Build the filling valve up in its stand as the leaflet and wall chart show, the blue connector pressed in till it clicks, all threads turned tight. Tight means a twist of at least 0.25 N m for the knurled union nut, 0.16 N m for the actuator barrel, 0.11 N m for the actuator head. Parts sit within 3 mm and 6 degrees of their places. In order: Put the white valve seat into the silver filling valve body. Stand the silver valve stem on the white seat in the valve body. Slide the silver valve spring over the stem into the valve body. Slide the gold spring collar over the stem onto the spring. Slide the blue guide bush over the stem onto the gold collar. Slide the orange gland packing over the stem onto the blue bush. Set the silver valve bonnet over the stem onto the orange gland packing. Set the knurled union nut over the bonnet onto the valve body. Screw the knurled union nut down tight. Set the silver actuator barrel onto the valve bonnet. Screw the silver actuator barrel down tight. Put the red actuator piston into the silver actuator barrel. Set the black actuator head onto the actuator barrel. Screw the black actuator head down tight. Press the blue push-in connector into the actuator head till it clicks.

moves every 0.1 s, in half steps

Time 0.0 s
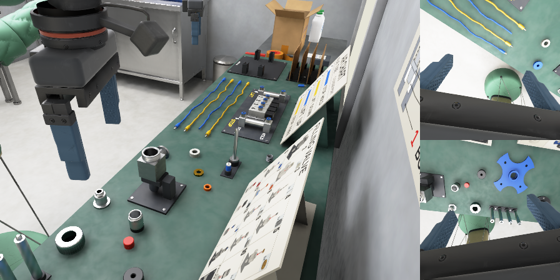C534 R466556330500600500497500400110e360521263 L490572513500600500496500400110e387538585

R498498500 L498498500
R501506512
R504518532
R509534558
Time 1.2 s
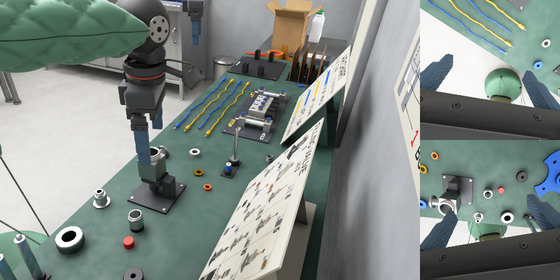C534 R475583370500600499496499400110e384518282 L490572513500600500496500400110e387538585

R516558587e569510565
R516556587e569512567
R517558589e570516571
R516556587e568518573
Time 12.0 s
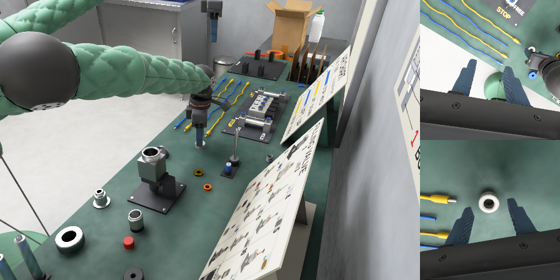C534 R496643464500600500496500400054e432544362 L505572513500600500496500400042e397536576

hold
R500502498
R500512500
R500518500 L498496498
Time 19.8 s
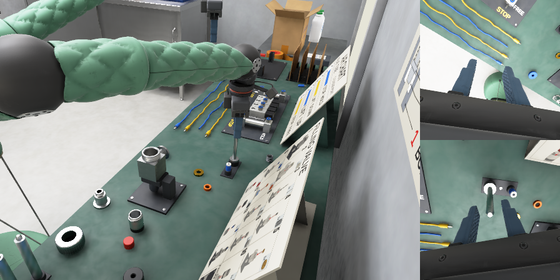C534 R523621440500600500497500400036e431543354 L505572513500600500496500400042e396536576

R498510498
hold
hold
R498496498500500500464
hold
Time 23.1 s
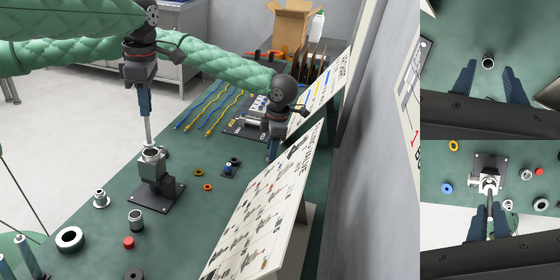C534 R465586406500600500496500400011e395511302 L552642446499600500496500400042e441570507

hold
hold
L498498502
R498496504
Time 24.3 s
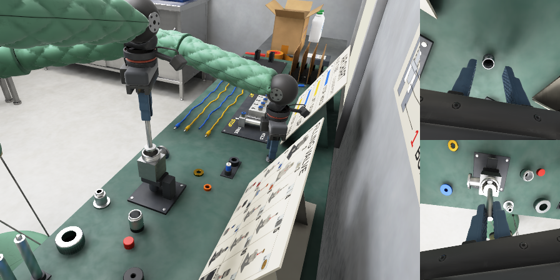C534 R466590407500600500497500400011e397513302 L553642446499600500496500400042e441570507

R498540502e522524507
R498544500e524524509 L498498502
R496538500e522524507 L498508504
R496526502e520520507 L496518504
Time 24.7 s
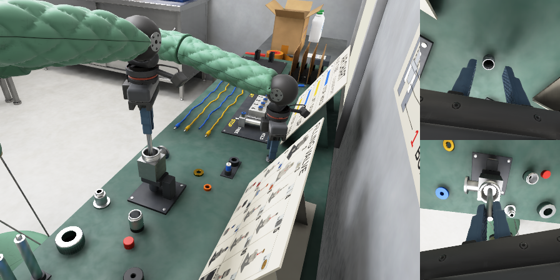C534 R466599406500600500496500400011e399516302 L553642446500600500496500400042e441571507

R498516502 L496522504
R498510502 L498516504
R498506500 L496508502
R498500500
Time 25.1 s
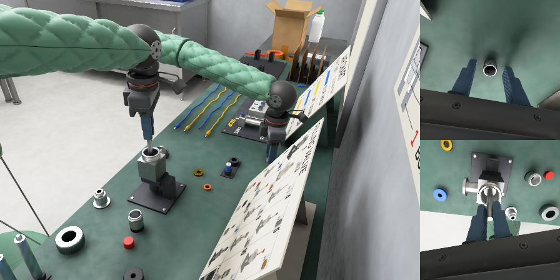C534 R466603407500600500496500400011e400517302 L553647447499600500496500400042e442573507

hold
hold
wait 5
R496496500500500500521 L498498502500500500460
L498498502500500500460
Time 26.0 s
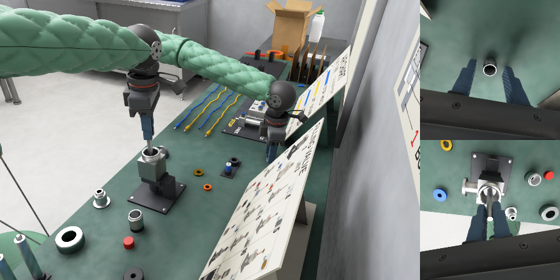C534 R466603406500600500496500400011e400517302 L552647446499600500496500400042e442573507

R498496502 L498496500500500500460
L498496500500500498466
hold
L496496502
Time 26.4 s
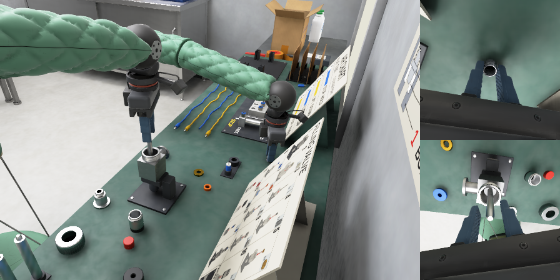C534 R465603407500600500496500400032e400517302 L553647446500600500496500400020e441573507

R498484500 L494486500
R498460500 L490468499
R496436494e492488502 L476446491
R491422484500502500500e484482495 L453430480e494468506
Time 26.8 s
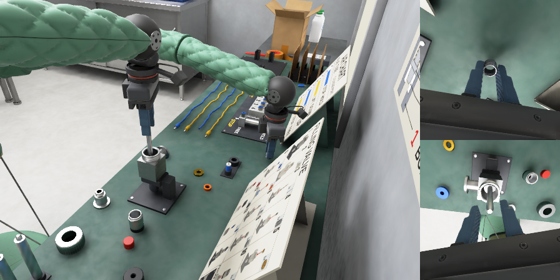C534 R466596406500600500496500400032e398515302 L551642445500600500496500400020e441569510

R482422463500504500500e473486475 L433422473e491458518
R474440431500508500500e461498450 L422420468e487456521
R469462407500510500540e453510432 L420424464e487462517
R469478395500512500540e448520427 L420426462e489462515
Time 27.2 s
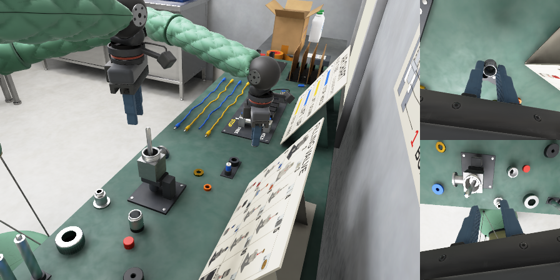C534 R461583393500600500491500400032e387512291 L536625439501600500496500400020e436556518

R467488394500512500540e446526425 L418426462e487462511
R465494396500512500530e446530427 L416424464e486462509
R465498396498512500500e446532431 L416424464e486462505
R465496398498512500500e447534435 L418424466e488464503
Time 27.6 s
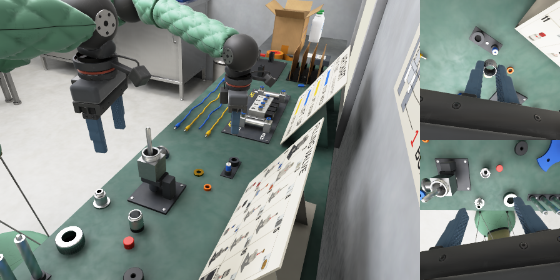C534 R454582370501600501482501402075e372517273 L518610431501600501496501400020e431545524

R467498398498512500500e445538437 L418426464e488466499
R467502398500512500500e443544437 L416428462498500502500e488464497
R467508398500512502500e447554439 L412434462e488466495
R467516402498512502500e457578434 L408436463e488466495
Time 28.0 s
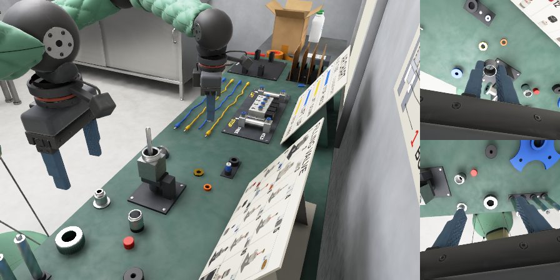C534 R447583347500600501474501404079e357526258 L501595422501600500496500400020e427534526

R472524421498510500500e469574447 L406446461500500502500e490470491
R483530451 L404458459e489472489
R491524478498502500500 L400476457e493480486
L400488459e495484486
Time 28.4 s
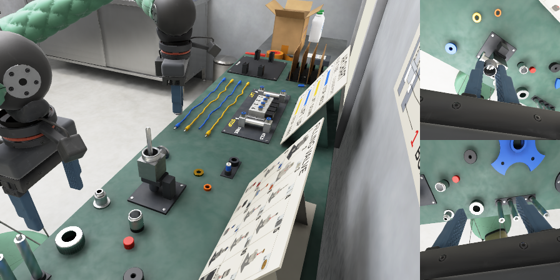C534 R443589335500600500469500405079e350538249 L480587413500600500496500400020e422527527

R498500502 L410502465e501492484
L435512473e507502484
L461516484e509508486
L484508493
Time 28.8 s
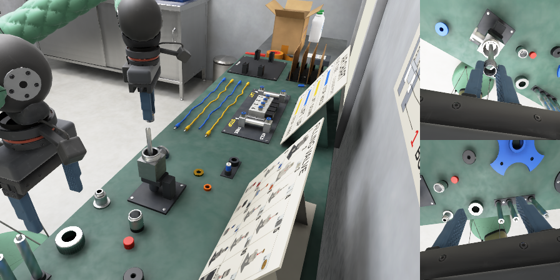C534 R443590335500600500469500405079e350538249 L467588407500600500496500400020e422524525

hold
hold
hold
hold
hold
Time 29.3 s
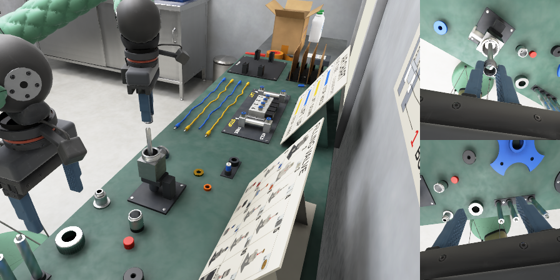C534 R443590335500600500469500405079e350538249 L466589407500600500496500400020e422524525

L498498506
hold
L498498506
hold
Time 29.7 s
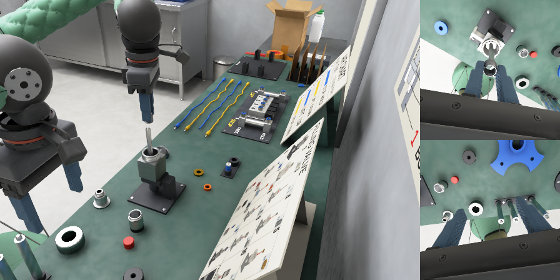C534 R443590335500600500469500405079e350538249 L466589407500600500496500400020e422524526

hold
L496506498
L494516496
L494522496
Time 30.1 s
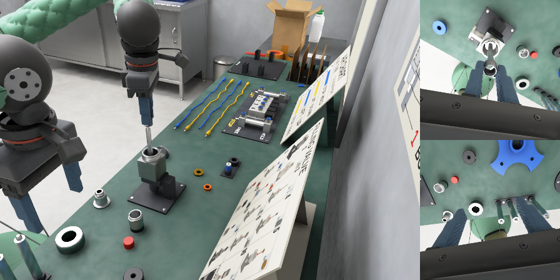C534 R443590335500600500469500405079e350538249 L466592406500600500496500400020e422525525

L496524500
L498534502
L498542502e516524491
L498552502e517526489
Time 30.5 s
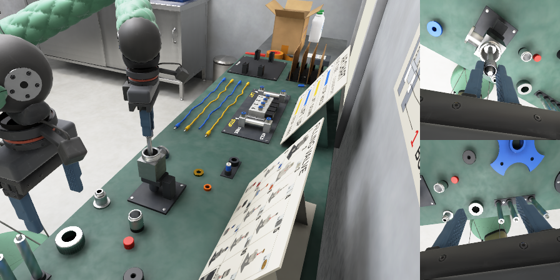C534 R443590335500600500469500405079e350538249 L465600406500600500496500400020e424528525

L498552502e518530491
L496554502e518532493
L496548502
L498534502
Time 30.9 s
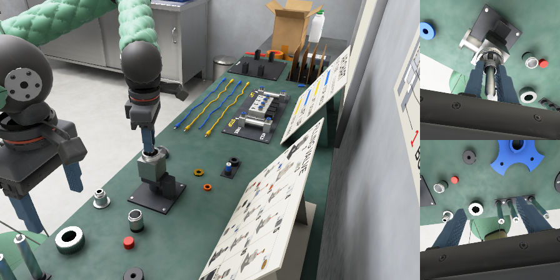C534 R443590335500600500469500405079e350538249 L465612406500600500496500400020e426533525

L498520502
L498506502
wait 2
L498498502500500500514
hold
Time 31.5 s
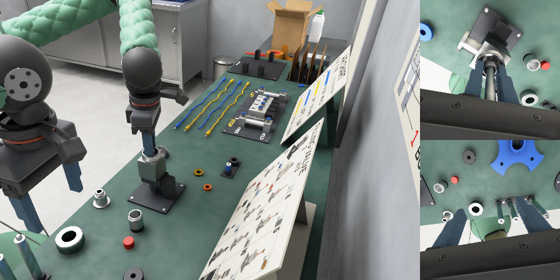C534 R443590335500600500469500405079e350538249 L465614406500600500496500400020e427535525

hold
hold
L498492502
L498472502
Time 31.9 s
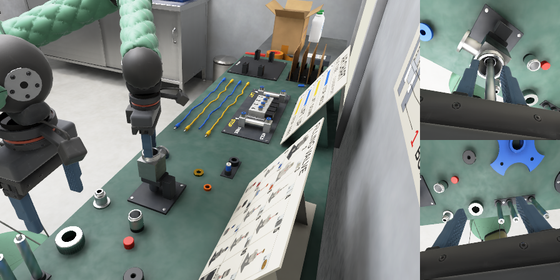C534 R443590335500600500469500405079e350538249 L465614406500600500496500400034e427534525

L498448502
L498422502e490474493
L498408502e486466491
L502416504500502500500e490476493
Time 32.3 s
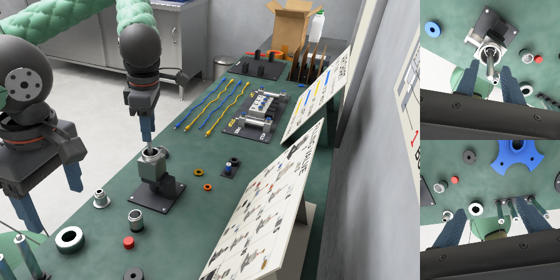C534 R443590335500600500469500405079e350538249 L465599407500600500496500400034e424528525

L510438509500504500500e498492496
L529468523500510500500e504508502
L544494534500516500517e510522507
L550532542500518500500e517542511
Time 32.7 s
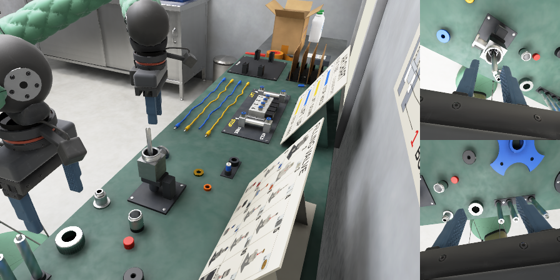C534 R443590335500600500469500405079e350538249 L470591409500600500491500400034e423527527

L550562542500520500500e523554511
L548580538500520500500e525562511
L544584534500518498500e524560507
L542594534500516498500e524564505
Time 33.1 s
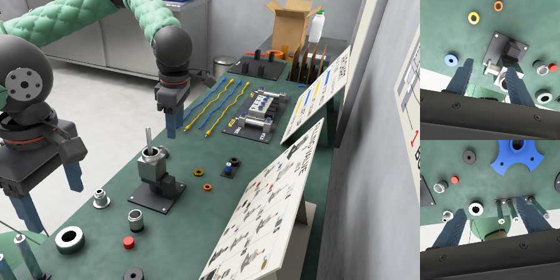C534 R443590335500600500469500405079e350538249 L482608418500600500475500403051e426538531

L540594534500516500500e524564503
L540592532500514500500e524566501
L538594530500514498500e522564499
L533594528500514498500e520562497
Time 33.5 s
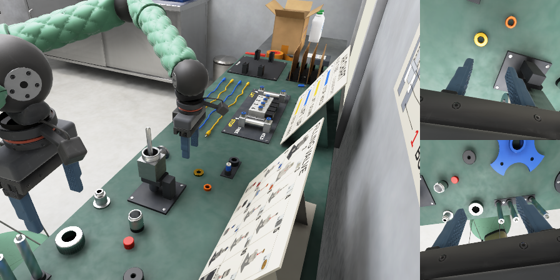C534 R443590335500600500469500405079e350538249 L491628425500600500465500406051e430550534

L529588525500512500500e520560493
L521570519500508500500e518554491
L511550511e513538489
L504524506500502498500
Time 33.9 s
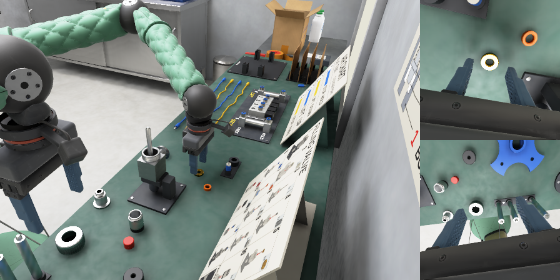C534 R443590335500600500469500405079e350538249 L496644428499600500459500409051e432559534

hold
hold
hold
L496506500
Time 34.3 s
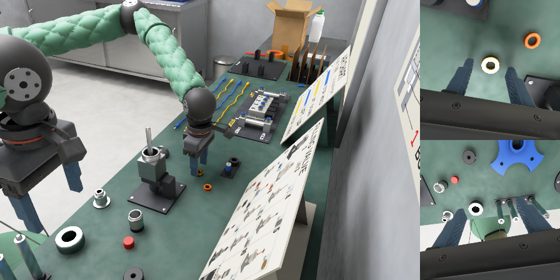C534 R443590335500600500469500405079e350538249 L496645428500600500459500409051e432559534

L496514500
L496518500
L498514502
L498506502
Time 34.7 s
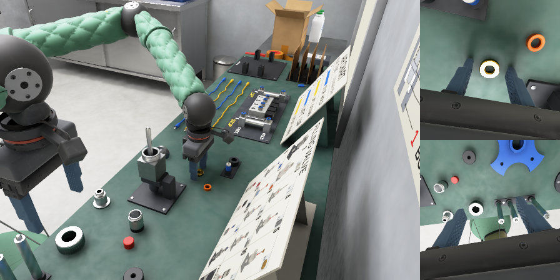C534 R443590335500600500469500405079e350538249 L496649428500600500459500409051e433561534

hold
L498496502500500500460
L498496502500500500460
L498496500498500500460
L498498500498500500460
